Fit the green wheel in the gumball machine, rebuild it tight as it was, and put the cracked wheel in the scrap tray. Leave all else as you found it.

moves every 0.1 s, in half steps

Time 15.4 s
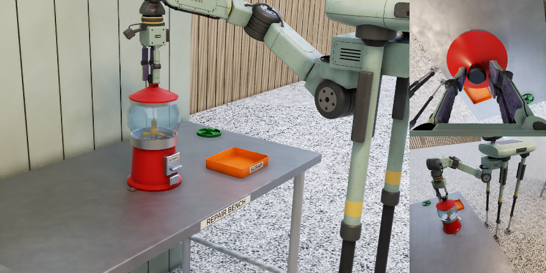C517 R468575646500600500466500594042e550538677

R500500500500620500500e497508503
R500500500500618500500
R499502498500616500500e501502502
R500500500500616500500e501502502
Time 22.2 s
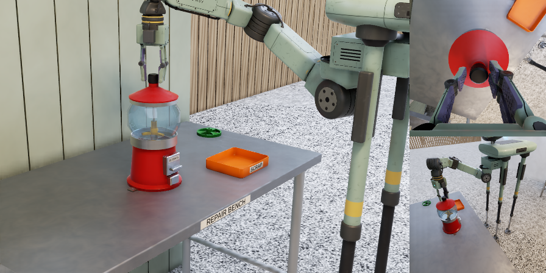C517 R468575646500600500598500481042e550539677

R500500500500532500460
R500500500500508500463
hold
hold
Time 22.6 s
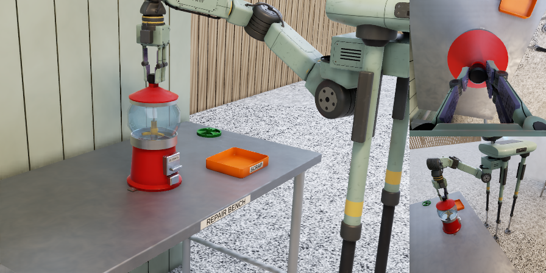C517 R469575646500600500591500458030e550538677

hold
hold
R496498501501450502500
R496498501501400502500
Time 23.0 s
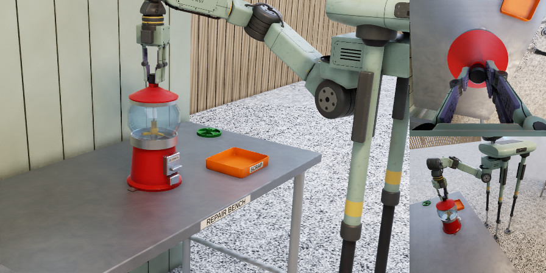C517 R469575646500600500596500472030e550539677

R496498501501384502500
R496498501500382500500
R496498501500378500500
R496498501499380503500
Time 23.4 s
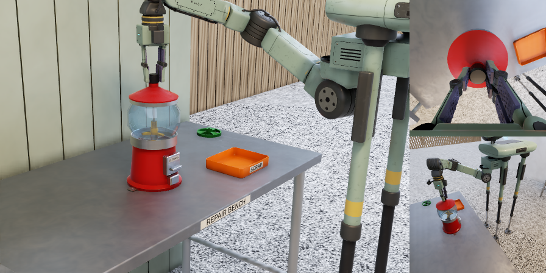C517 R469575646501600500583499555029e547544678

R496498501499378503500
R496498501498380501500e486526503
R496498501498378501500e492516503
R496498501498380501500e503502501
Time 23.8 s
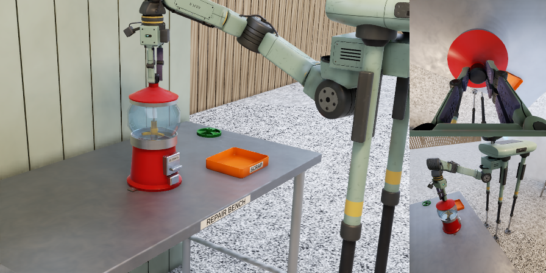C517 R469575646501600500509500600029e545548679

R496498501499380503500
R496498501498378501500e498508501
R496498501498376501500e502496499
R496498501498380501500
